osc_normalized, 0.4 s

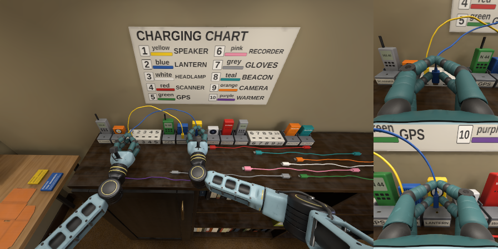R 616 -43 86, 100 -1 4, -1 -100 1, 0, tips 19 -4 130, 19 8 131, -19 13 131, -19 -12 130. L 560 246 97, 100 0 4, 0 -100 1, 0, tips 19 3 131, 19 -6 132, -19 -13 130, -19 13 130. Base. Head 0 43. Camera 135 1 576, 73 0 -68, 0 -100 0

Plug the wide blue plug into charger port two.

[0.002, 0.000, 0.000, 0.000, 0.000, 0.000, 1.00, 0.000, 0.000, 0.000, 0.000, 0.000, 0.000, 0.000, 0.000, 0.000, 0.000, 0.000, 0.000, 0.271, -0.003, -0.040, 0.001, -0.004, 0.007, 1.00, 0.000, 0.000, 0.000, 0.000, 0.000, 0.000, 0.000, 0.000, 0.000, 0.000, 0.000, 0.000, 0.000, 0.000, 0.000, 0.000, 0.000]
